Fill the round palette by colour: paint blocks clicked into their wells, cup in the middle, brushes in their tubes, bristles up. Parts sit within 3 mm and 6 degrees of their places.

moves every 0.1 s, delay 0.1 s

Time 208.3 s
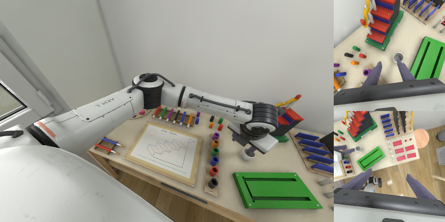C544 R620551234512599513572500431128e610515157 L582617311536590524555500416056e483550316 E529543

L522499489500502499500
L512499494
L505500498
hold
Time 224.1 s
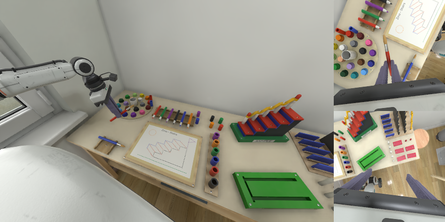C544 R620550234512598513572500431128e610515157 L435610353523597505524500403011e374542290 E529543

L512497525505487488500
L512498525506487488500
L512498525507486488500
L512497524507486489500
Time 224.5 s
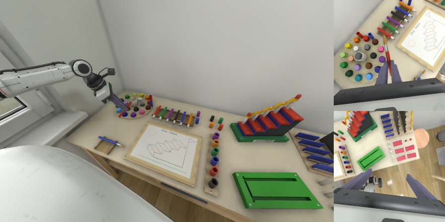C544 R620550234512599513572500431128e610515157 L440610364538591518544500410011e373542289 E529543

L513497524507487489500
L513498525508487489500
L513498526508487489500
L513498526509487490500
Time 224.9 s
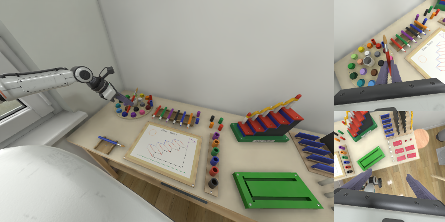C544 R620550234512599513572500431128e610515157 L446608375547580537561500421011e373542288 E529543

L513497527510486491500
L513497527510486492500
L513497527510487492500
L513498525509488493500
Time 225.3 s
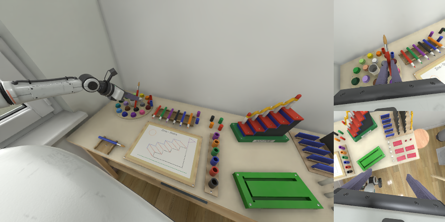C544 R620550234512599513572500431128e610515157 L452607387548567557576500436011e375543291 E529543

L512497524509489494500e509504515
L511497524509490495500e511504516
L513496529509489495500
L516496535511487494500
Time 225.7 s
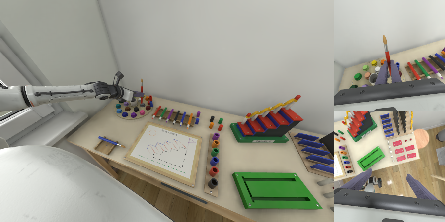C544 R620551234512598513572500431128e610516157 L458608398543554573586500449011e379547298 E529543

L518496536511487494500
L516496533510489495500
L511497525507492497500
L506500515505495499500
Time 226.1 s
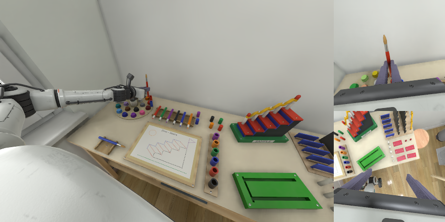C544 R620551234512598513572500431128e610516157 L465606412533539586593500464011e389555308 E529543

L502501507
hold
L500500501
hold
